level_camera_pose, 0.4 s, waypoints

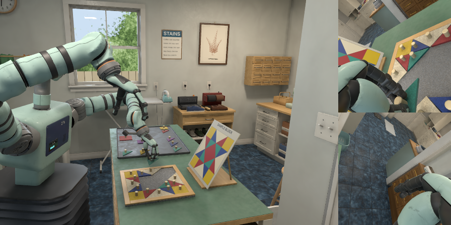R -108 160 654, 0 100 0, 91 0 -42, 81, tips 13 -10 103, 18 89 104, 3 90 105. L -80 471 1056, 3 100 -5, -84 5 54, 6, tips 13 -27 104, 20 -45 106, 6 -47 105. Base. Camera 1447, 0 23 97, 100 -1 0
R473540413500600500591500458081t500500500i500500500m500500500 L480618514503600495416505554006t500500500i500500500m500500500 B500500500

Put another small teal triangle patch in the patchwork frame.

L472624499503600494416506554005t500499500i501502499m500500501
